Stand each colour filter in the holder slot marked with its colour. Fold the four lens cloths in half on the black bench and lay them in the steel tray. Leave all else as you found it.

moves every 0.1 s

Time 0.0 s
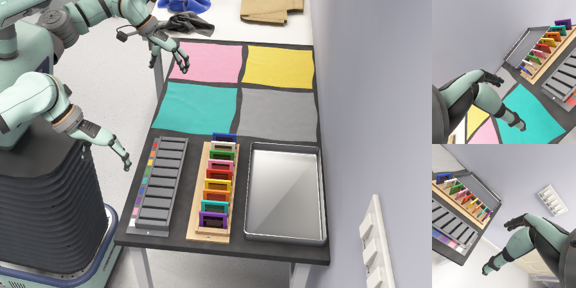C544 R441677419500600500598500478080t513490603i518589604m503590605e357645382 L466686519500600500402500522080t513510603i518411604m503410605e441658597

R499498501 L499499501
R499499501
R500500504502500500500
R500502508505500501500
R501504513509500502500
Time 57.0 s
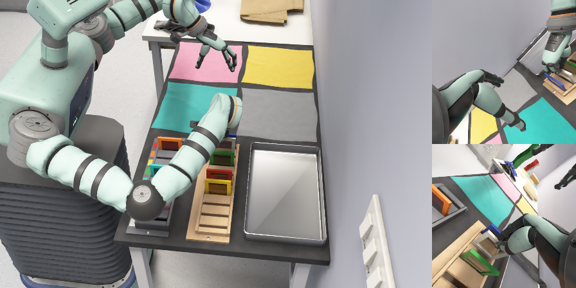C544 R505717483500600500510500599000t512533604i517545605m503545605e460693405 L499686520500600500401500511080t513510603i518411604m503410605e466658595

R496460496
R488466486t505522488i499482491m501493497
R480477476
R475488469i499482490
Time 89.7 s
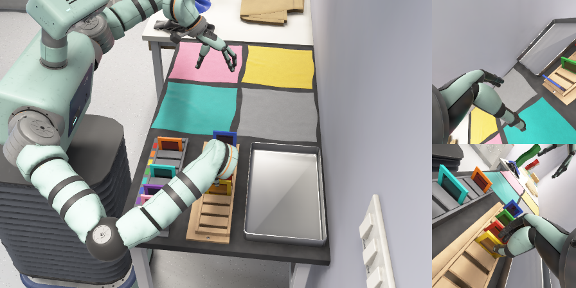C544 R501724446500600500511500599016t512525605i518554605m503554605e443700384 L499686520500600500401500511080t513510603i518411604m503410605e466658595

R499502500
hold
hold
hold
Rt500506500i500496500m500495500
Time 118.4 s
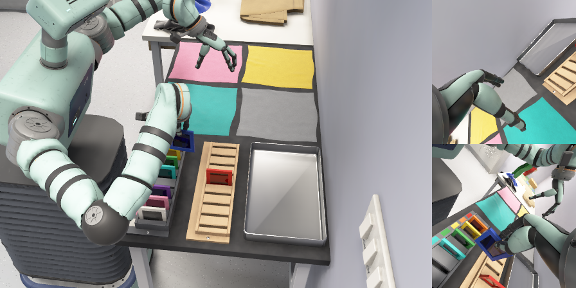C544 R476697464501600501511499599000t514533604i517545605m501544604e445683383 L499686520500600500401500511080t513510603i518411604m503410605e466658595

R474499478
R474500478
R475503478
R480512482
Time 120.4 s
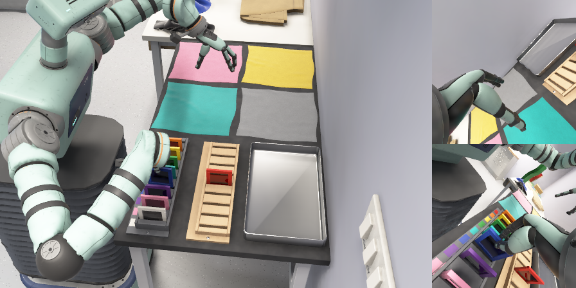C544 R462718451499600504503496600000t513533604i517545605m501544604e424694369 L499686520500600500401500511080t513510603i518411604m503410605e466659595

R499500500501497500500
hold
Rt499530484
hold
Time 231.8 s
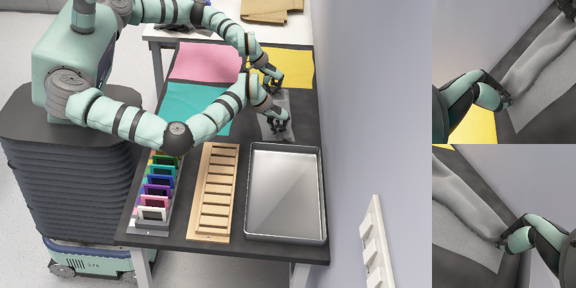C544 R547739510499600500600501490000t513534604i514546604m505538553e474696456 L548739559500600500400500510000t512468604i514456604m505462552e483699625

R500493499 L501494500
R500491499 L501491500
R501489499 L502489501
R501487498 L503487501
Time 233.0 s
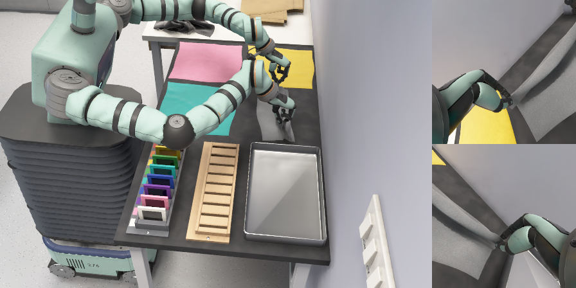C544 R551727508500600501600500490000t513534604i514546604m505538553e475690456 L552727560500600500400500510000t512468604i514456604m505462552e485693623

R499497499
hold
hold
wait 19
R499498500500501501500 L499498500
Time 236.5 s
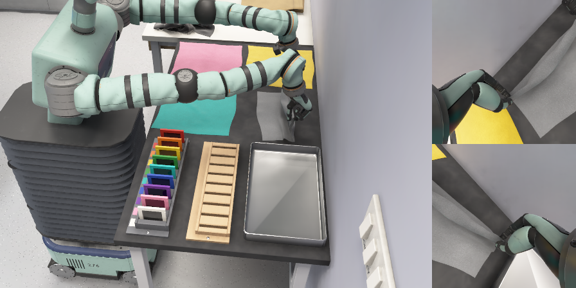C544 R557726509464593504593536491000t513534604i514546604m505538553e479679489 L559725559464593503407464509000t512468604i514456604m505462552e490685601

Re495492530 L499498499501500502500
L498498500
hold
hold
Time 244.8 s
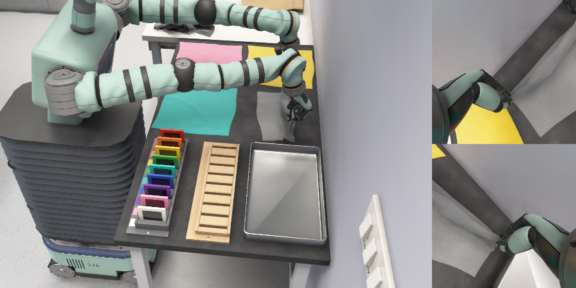C544 R557726509464593503593536490000t513534604i514546604m505538553e477676497 L559725559463593504407463508000t512468604i514456604m505462552e490684599

R494495499500500498500e508514455 L497495500499500498500
R494492497500500496500e504513458 L498493500499500496500
R493490497500500494500e502507469 L497489500500500494500
R494487499500500492500 L495486501499500492500
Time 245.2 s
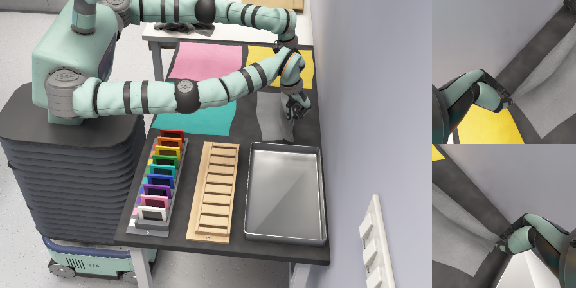C544 R556723508470595503595530490000t513534604i514545604m505538553e479681479 L559723558469595504405469509000t512468604i514456604m505462552e490685603

R494482500500500491500 L495483502498500491500
R495483500499500491500 L496483501498500490500
R496483499499500490500 L497483501499500489500
R496483499500499490500 L496484501499500490500
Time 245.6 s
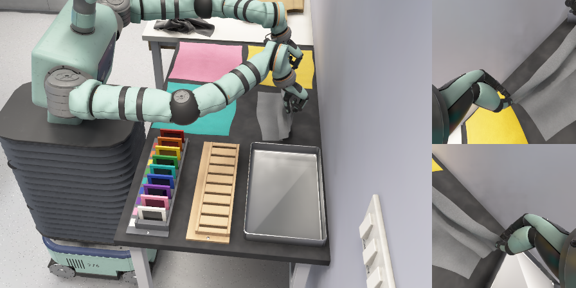C544 R556716508485599501598515490000t513534604i514545604m505538553e478681468 L558716559485599501402485509000t512468604i514456604m505462552e489684612

R496484499500499491500 L496484500499501491500
R497486499499500492500 L497485500499501492500
R497488500499500493500 L497488501499500493500
R498491500500500496500 L498492501499500495500
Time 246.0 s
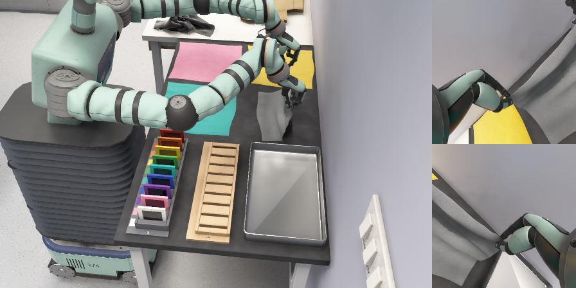C544 R555711508498600500599502490000t513534604i514545604m505538553e477680462 L558711559497600500401497510000t512468604i514456604m505462552e488683617

R498495500500500498500 L499495500
R498497499 L498497500500500499500
hold
hold
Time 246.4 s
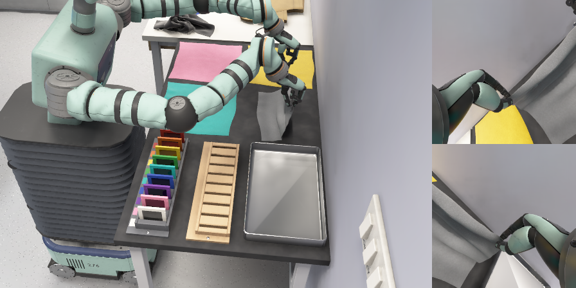C544 R555710508499600500600501490000t513534604i514545604m505538553e477679461 L558710559500600500401500510000t512468604i514456604m505462552e487683618

hold
R497496500 L498497500
R496495501 L496495500
R493492502 L493492500
R489489503 L490489501
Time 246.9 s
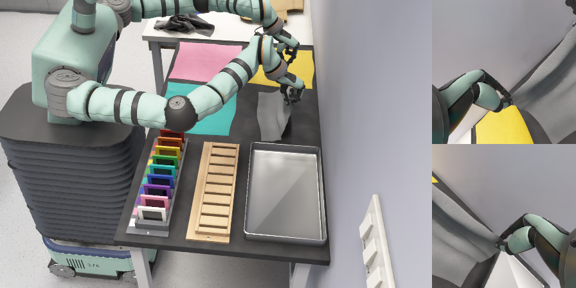C544 R554708508499600500600501490000t513534604i514545604m505538553e476679460 L556708559500600500401500510000t512468604i514456604m505462552e487683619

R485486503 L487485503
R483484504 L485483503
R483483504500500500500 L485482502
R483483504 L485482502
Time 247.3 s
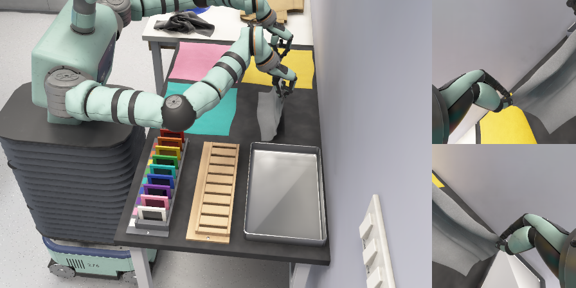C544 R547702510500600500600500490000t513534604i514545604m505538553e475675457 L551702561500600500401500510000t512468604i514456604m505462552e486679622

R483483504 L484483503
R482484505500500500500 L483483503
R481484504 L482484502
R480485503 L481486502
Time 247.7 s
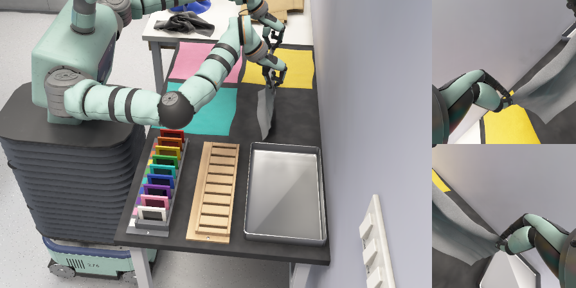C544 R540695512501600500600499490000t513534604i514545604m505538553e474671455 L544695562500600500401500510000t512468604i514456604m505462552e484675626

R480487504 L481487503
R479488503 L480488502
R478490503 L479490502
R478491503 L478491502
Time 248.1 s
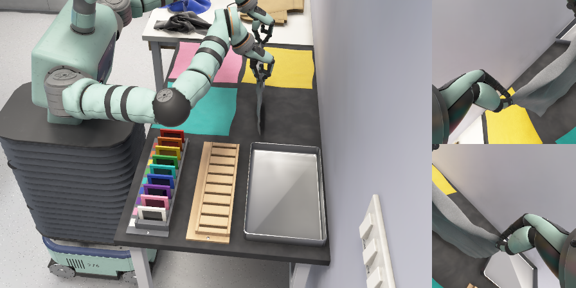C544 R531691514501600500600499490000t513534604i514545604m505538553e472667452 L535691563500600500401500510000t512468604i514456604m505462552e482671630

R477491502 L478492502
R477492502 L478493502
R477493502 L478493502
R478493502 L479493502
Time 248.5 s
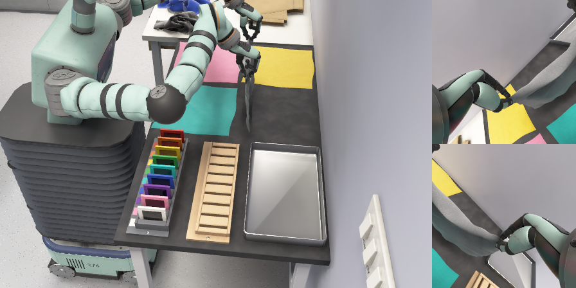C544 R521688515501600500600499490000t513534604i514545604m505538553e470662449 L526688564500600500401501510000t512468604i514456604m505462552e479667634

R481494501 L482494501
R484495501 L486495501
R489496501 L490496501
R494497501 L494497500
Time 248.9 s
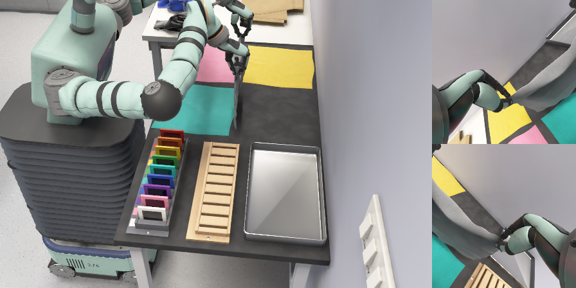C544 R515687515500600500600499490000t513534604i514545604m505538553e468659448 L520687565500600500401500510000t512468604i514456604m505462552e477664636

R497498500 L496498499
hold
hold
hold
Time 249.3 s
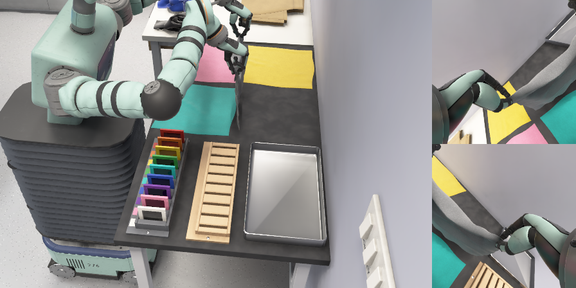C544 R514686515500600500600500490000t513534604i514545604m505538553e468658448 L519686564500600500401500510000t512468604i514456604m505462552e477664636

hold
hold
L500499500
hold
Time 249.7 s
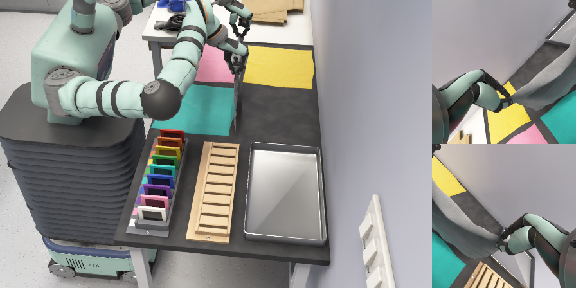C544 R514686515500600500600500490000t513534604i514545604m505538553e468658448 L519687564500600500401500510000t512468604i514456604m505462552e477664636

hold
hold
hold
hold
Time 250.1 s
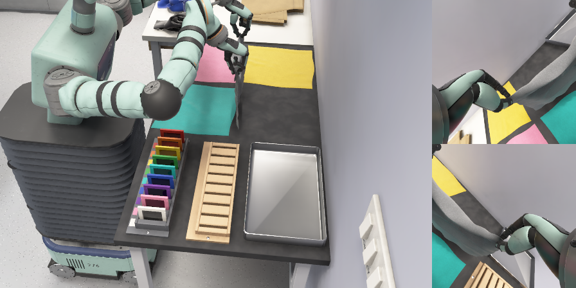C544 R514686515500600500600500490000t513534604i514545604m505538553e468658448 L519687564500600500401500510000t512468604i514456604m505462552e477664636

hold
hold
R499500500 L500500499
R500502500 L501502499
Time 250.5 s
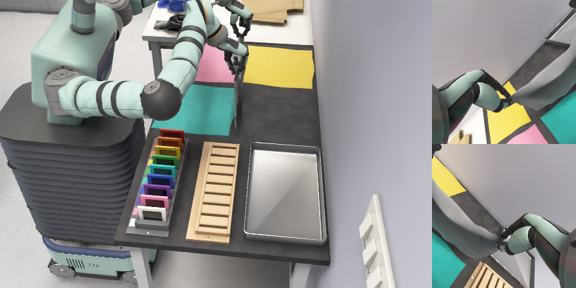C544 R514687515500600500600500490000t513534604i514545604m505538553e468658448 L520687564500600500401500510000t512468604i514456604m505462552e477664636

R503506499 L502506499
R505509499 L504509499
R508513499 L508513499
R510516499 L510516499501499499500
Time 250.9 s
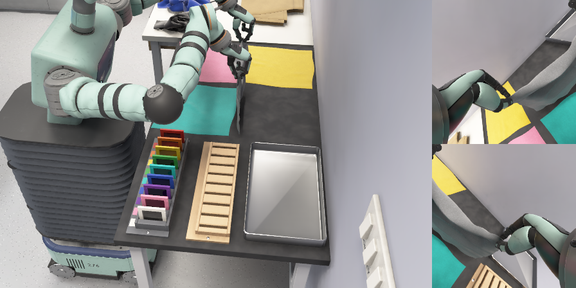C544 R517691515500600500600500490000t513534604i514545604m505538553e469662448 L522692564500600500401500510000t512468604i514456604m505462552e478667636

R512516498 L512516499
R513515498 L513515499500500500500
R513515498 L513514498
R514514498 L514514498
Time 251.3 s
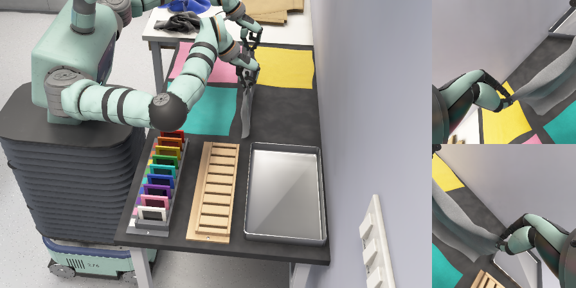C544 R523699514500600500600500490000t513534604i514545604m505538553e471668449 L528699564500600500400500510000t512468604i514456604m505462552e480673634

R514513498 L514514498
R514514499501500499500 L514513498500500499500
R515513498e504519505 L515513498500500498500
R516512497500500498500 L516512499
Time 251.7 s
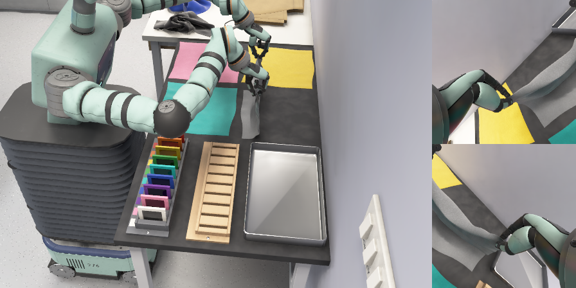C544 R531706514500600500600500490000t513534604i514546604m505538553e473675450 L536706563501600500400501510000t512468604i514456604m505462552e482678632

R516512498 L515512498
R515512498500500498500 L515511498500500498500
R515512498500500498500 L516512498
R516512498 L516512498499500498500
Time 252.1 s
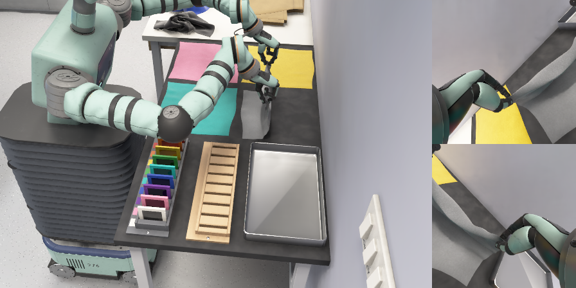C544 R538712513502600500599498490000t513534604i514546604m505538553e474680452 L543712562502600501400502510000t512468604i514456604m505462552e483683629

R516512498500500498500 L516512498
R515512498 L515512499500500498500
R515512498 L515512498
R515512498500500498500 L516511498500500498500
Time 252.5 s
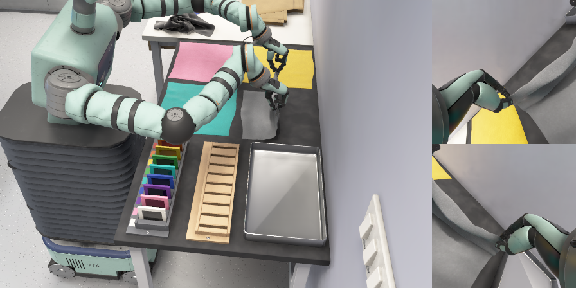C544 R546718512503600500599497490000t513534604i514546604m505538553e475684456 L551718562504600500401504510000t512468604i514456604m505462552e484687625

R516512498 L516511498
R516512498500500498500 L515512498500500498500
R515511498 L515512498
R515511498500500498500 L515512498
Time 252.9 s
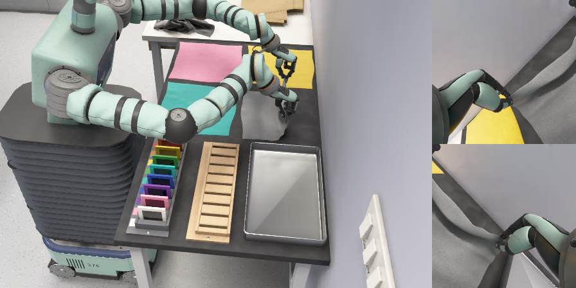C544 R554724511505600500599495490000t513534604i514546604m505538553e476688460 L559724561505600500401505510000t512468604i514456604m505462552e486691621

R515512498 L516512499500500498500
R516512498500500498500 L516512498
R516512498 L515511498499500498500
R515512498500500498500 L515511498
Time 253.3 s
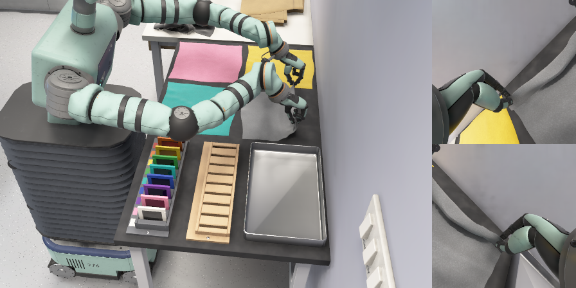C544 R562730511507600500599493490000t513534604i514546604m505538553e477691465 L567730560507600500401507510000t512468604i514456604m505462552e487694616

R514512498 L515512498500500498500
R513513498500500498500 L514512498500500498500
R510512499 L510511499
R506510499 L505509499
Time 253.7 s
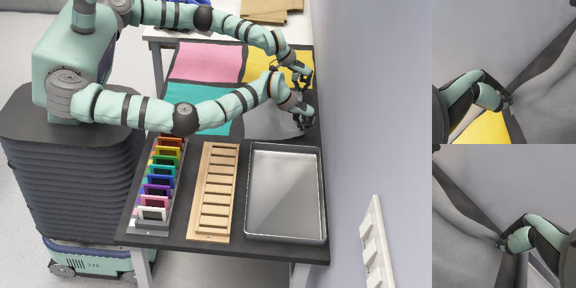C544 R568737510508600500599492490000t513534604i514546604m505538553e478693472 L573737560508600500401508510000t512468604i514456604m505462552e488696610

R502506499 L502506499
R500503500 L501503500
R499500500
hold
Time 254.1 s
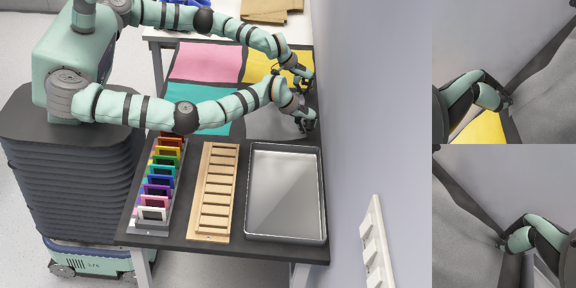C544 R570739510509600500599491490000t513534604i514546604m505538553e478694474 L574739560508600500401508510000t512468604i514456604m505462552e488697608

hold
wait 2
R497498499
hold
hold
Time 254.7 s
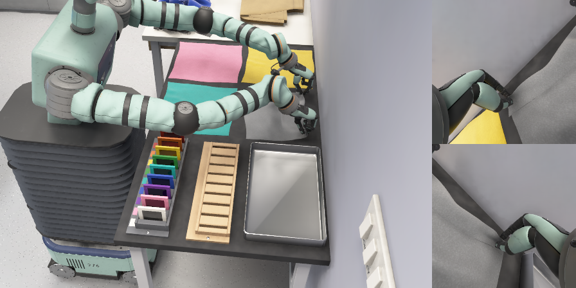C544 R569739510509600500599491490000t513534604i514546604m505538553e478694473 L574739559509600499401509510000t512468604i514456604m505462552e488697608

hold
Rt501506498i501494498m500500501 Lt501495498i500503499m500500501
Rt500498500i500502500m500499504 Lt501501500i499496501m500501504
Rt500489501i499510501m500499507 Lt501509501i499488502m500501507
Rt500487501i499513501m500499507 Lt501512501i499486501m500501508
Rt500489501 Lt500510501
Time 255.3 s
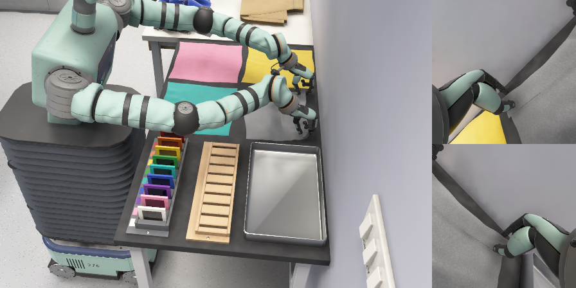C544 R569739510509600500599491490010t513524605i513556605m505537560e478694474 L574739559509600499401509510010t513477604i513445605m505463560e488697608

Rt500494500m500499503
Rm500500502 Lm500500502
Lm500500501
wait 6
R497497500t500495500i500505500 L498497499t500506500i500494500
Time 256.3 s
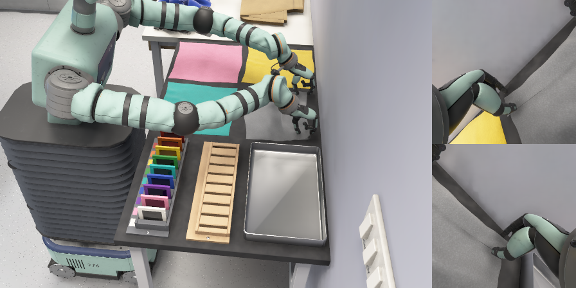C544 R569739510509600500599491490016t513520604i513559606m505537562e478694474 L574739559509600500401509510015t513481605i513441605m505463562e488697608

R497495500t500491500i500509500 L497495499t500509500i500491500
R497493500 L497492500
R497490500 L497489500
R496487500 L496485500
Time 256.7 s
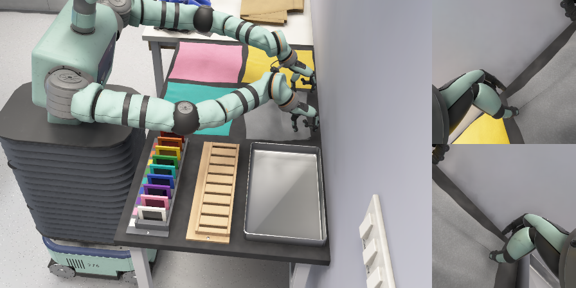C544 R569736510509600500599491490028t513511604i513568606m505537562e478693473 L574736559509600500401509510028t513489605i513433605m505463562e488696609

R495485500499501500500 L494483500
R493485499 L490484500
R490487499500500501500 L487488499500500501500
R488491500500500502500 L484493500500500502500
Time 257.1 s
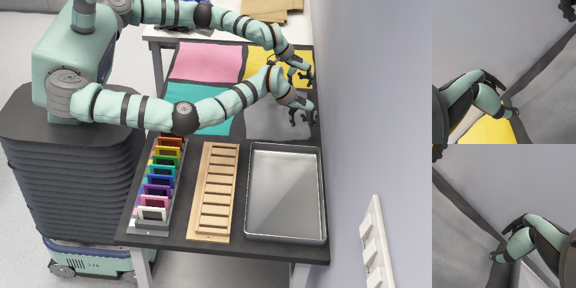C544 R566731510508600499599492490028t513511604i513568606m505537562e478691470 L570730559508600499401508510028t513489605i513433605m505463562e488694612

R486494500500500503500 L482497500500500503500
R485497501501500503500 L482498500500500503500
R485499500501500503500e499499492 L483499499500500503500
R484500499500500503500 L483500500500500503500
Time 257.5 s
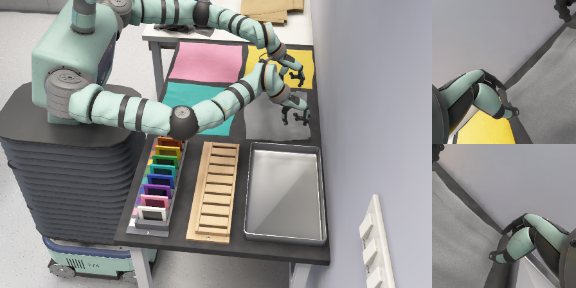C544 R560730510504600499599496490029t513511604i513568606m505537562e477691465 L562731559504600499401504510028t513489605i513433605m505463562e487695616

R485499500500500503500 L482500500501500503500
R487499500501500503500 L485499500
R489499500 L488498500500500502500e500497503
R493499500500500502500 L492499499
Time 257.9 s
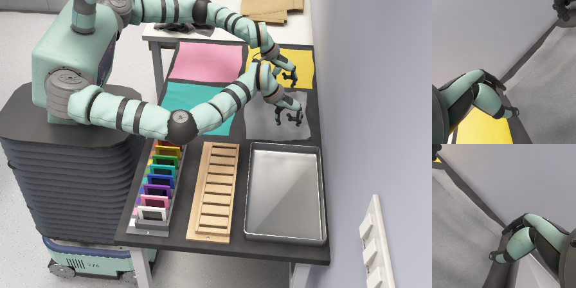C544 R555731510501600500599499489029t513511604i513568606m505537562e476691462 L556731559501600500400501510028t513489605i513433605m505463562e486695620

R495499500 L495499499500500501500
L497498500
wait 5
R499498500
hold
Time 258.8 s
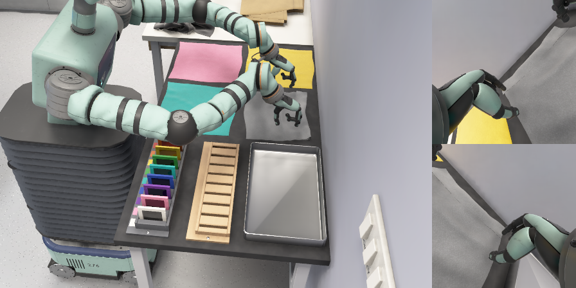C544 R555731510500600500599500490029t513511604i513568606m505537562e476691461 L556731559500600500400500510028t513489605i513433605m505463562e486694620

R499498500
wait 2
R498501500 L499501500
R498504499 L499504500
R498508498 L500508499
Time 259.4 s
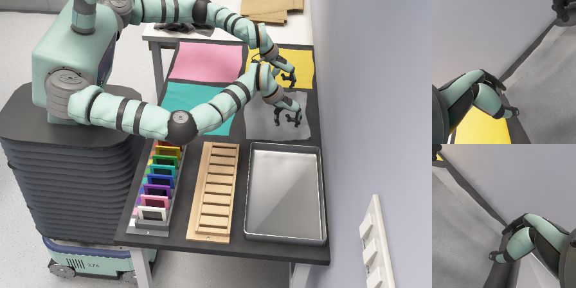C544 R555732510500600500599500490029t513511604i513568606m505537562e476692462 L556732559501600500400501510028t513489605i513433605m505463562e486695620

R498512498500499500500 L501512499
R498514498 L501514499500500501500
R498513497 L500513499
R498510498 L500509499
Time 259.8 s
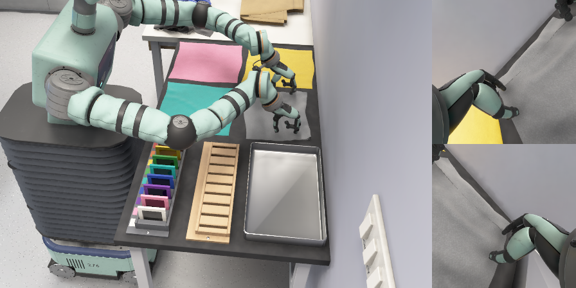C544 R555738509500600500600500490029t513511604i513568606m505537562e475695461 L557739559499600500400499509028t513489605i513433605m505463562e485698619

R499505499 L500505499
R499501499 L499501500
hold
hold
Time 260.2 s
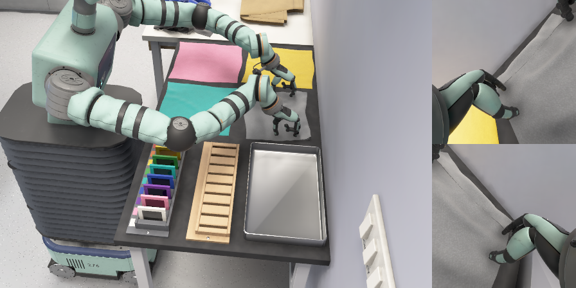C544 R555740509500600500600500490029t513511604i513568606m505537562e475696461 L557740559500600500400500510028t513489605i513433605m505463562e485699618

hold
L499499500
R498500500 L499500500
R498501500 L498501500
L498501500
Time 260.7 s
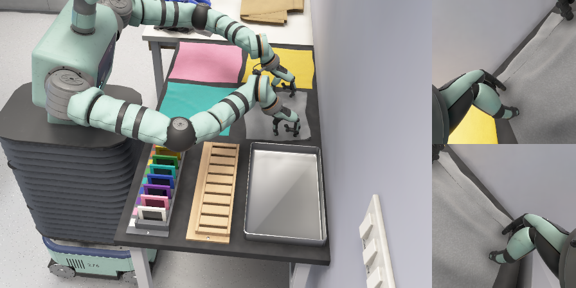C544 R554741509500600500600500490029t513511604i513568606m505537562e475696461 L557741559500600500400500510028t513489605i513433605m505463562e485699618

R499501500i500499500 L499501500
L499502500
R499501500500500500500
hold
L499501500
R499502499
hold
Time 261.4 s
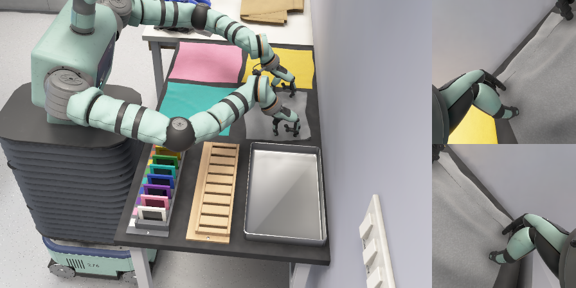C544 R554741509501600500600499490029t513511604i512568605m505537562e475697461 L557741559500600500400500510028t513489605i513432605m505463562e485699618

Ri500498499 Li499500501
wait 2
Ri501499500
R499501500t500505500i500495500 Lt500495500i500505500
Ri500496501 Li500506500
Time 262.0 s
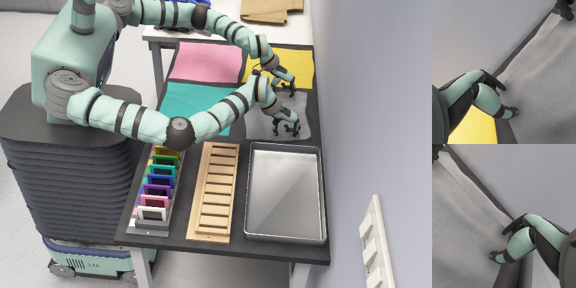C544 R554741509500600500600500490027t513511604i513566605m505537562e475696461 L557741559500600500400500510028t512488605i512433606m505463562e485699618

Ri500496501
Ri500495500 Lt500495500i500503500
R499501499t500505500i500495500 Lt500495500i500501499
Ri500494500
Lt500495500
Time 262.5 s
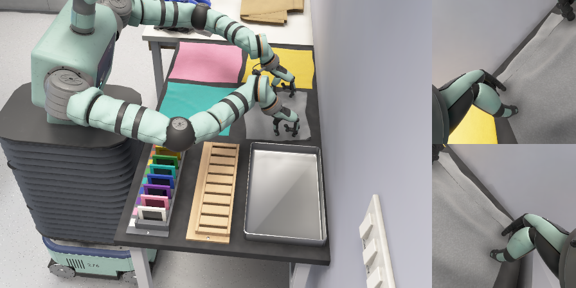C544 R554741509500600500600500491023t512515605i512565606m505537562e475697461 L557741559500600500400500510024t513485605i512434605m505463562e485699618

Rt501505500i501498500 L500501500t500494500
hold
Rt500505500 Lt500496499i500503500
Rt500505500 Lt501491498i501507499m500500499
